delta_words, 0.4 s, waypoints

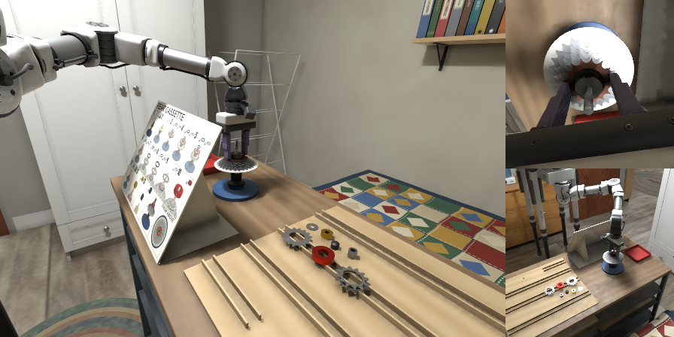R -43 246 729, 0 100 -1, -75 -1 -66, 54. Base. Camera 377, 1 38 93, 100 -3 0

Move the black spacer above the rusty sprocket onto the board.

R down 3 cw 1 close 40 B500500500
